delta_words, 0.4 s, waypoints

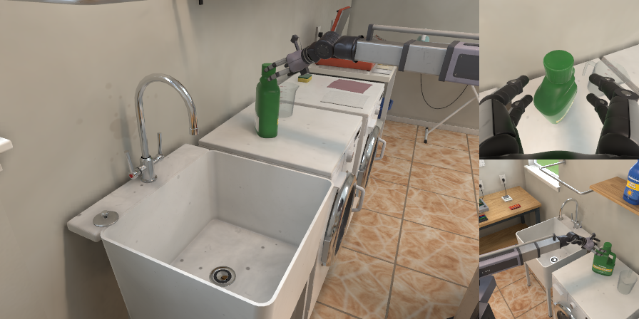R 155 343 1334, -56 53 64, 76 0 65, 94, tips 18 -55 146, 18 55 147, -18 55 147, -18 -55 147. Camera 1462, 0 48 88, 100 -1 0

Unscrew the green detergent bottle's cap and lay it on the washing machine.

R left 20 down 2 away 22 tipaway 0 close 10t500506500i500495500m500495500r500505500
